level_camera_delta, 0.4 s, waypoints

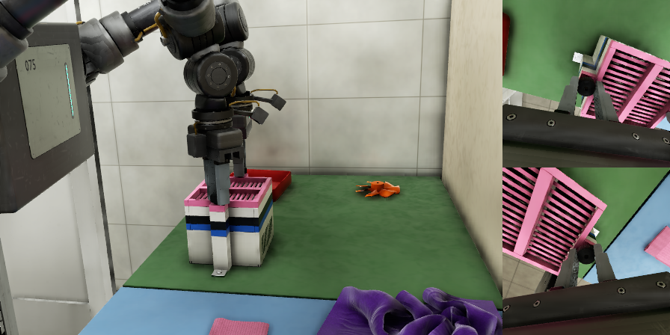R -70 278 840, 0 100 0, 55 0 -83, 24. L -36 278 1010, 0 100 0, -10 0 -99, 24. Base. Camera 419, -1 27 96, 100 5 0

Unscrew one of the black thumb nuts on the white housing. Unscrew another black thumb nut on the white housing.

R499500500500386500476 L500500500500386500476 B500500500
